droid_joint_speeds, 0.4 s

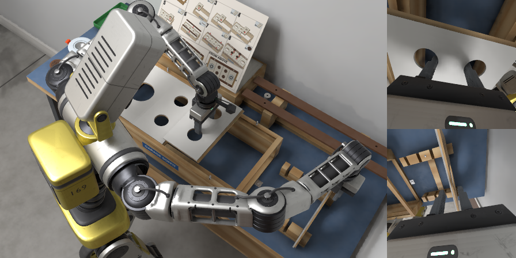R joints 104 47 -110 51 -75 89 -16, 550 -426 1043, -1 3 -100, 32 -95 -3, 31. L joints 106 13 -111 98 -78 72 9, 408 8 990, 3 2 -100, -95 -31 -4, 62. Torso joints 459. Base. Camera -160 -691 2208, 35 47 -81, 83 -56 3

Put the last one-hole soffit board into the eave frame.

[-0.07, 0.01, 0.00, 0.03, -0.01, -0.07, 0.01, 0.72, -0.08, -0.01, -0.05, 0.00, -0.09, -0.08, 0.03, 0.53, 0.000, 0.000, 0.000, 0.000]
